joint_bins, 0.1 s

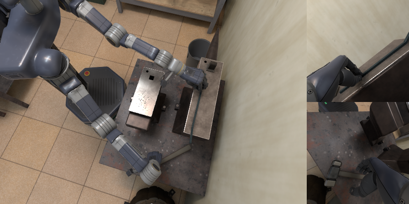R joints 54 64 -12 29 27 -99 -140, 452 -616 623, 15 -37 -92, 1 93 -37, 55, tips 15 10 125, 21 80 126, 4 80 125, -12 80 121, -28 90 109. L joints -39 79 -6 19 -18 -31 25, 702 -283 848, 48 -26 -84, -74 40 -54, 0, tips 14 -42 124, 21 -50 125, 4 -53 125, -13 -48 122, -28 -49 109. Torso joints 354. Camera 447 -604 1646, 3 32 -95, 100 -8 0

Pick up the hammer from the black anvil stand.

129 127 126 124 128 130 116 134 128 129 128 128 128 128 128 128 128 128 128 128 128 128 128 128 128 128 128 128 128 128 0 128 128 128 128 128 128 128 128 128 128 128 128 128 128 128 128
